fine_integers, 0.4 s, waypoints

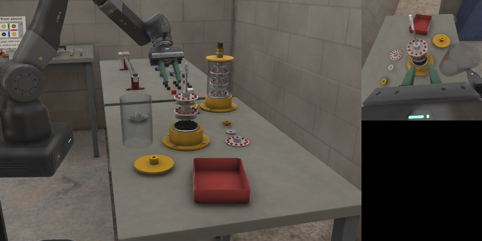R 525 95 189, 22 -67 -71, -95 -31 0, 34. Base. Camera 527 -1110 475, 2 94 -34, 100 -2 0
52535,9475,18911,20702,-14938,8492,3371,0,0,0

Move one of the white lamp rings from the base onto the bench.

56001,3391,19860,20688,-14908,8565,3371,-13,-12,0
